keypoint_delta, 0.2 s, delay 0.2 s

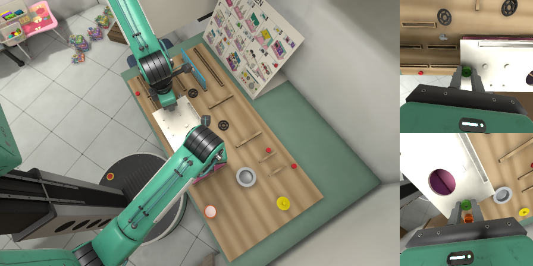R -15 671 146, 0 100 0, 99 0 15, 24. L -145 669 362, 0 100 0, 37 0 -93, 22. Base. Camera 1620, -5 93 35, 100 6 0

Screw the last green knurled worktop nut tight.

R500500501498499535503499465 L500502499465500507535500494 B500500500
